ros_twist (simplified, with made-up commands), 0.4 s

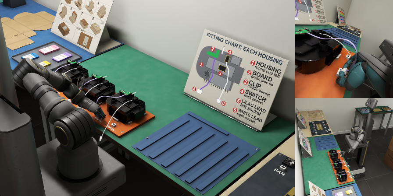R 360 278 22, 44 -4 -90, 0 -100 5, 3, tips 16 28 89, 15 50 91, 5 37 53. Base. Camera -512 -936 1079, 57 61 -55, 73 -69 -1

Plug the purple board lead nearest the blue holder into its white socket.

twist: {linear: {x: -0.001, y: 0.001, z: 0.012}, angular: {x: 0.00, y: 0.00, z: 0.00}}
gripper: {position: 0.000}
thumb: {thumb_x: 0.000, thumb_y: 0.000, thumb_z: 0.000}
index: {index_x: 0.000, index_y: 0.000, index_z: 0.000}
middle: {middle_x: 0.000, middle_y: 0.000, middle_z: 0.000}
cmd_vel: {linear: {x: 0.000, y: 0.000}, angular: {z: 0.000}}
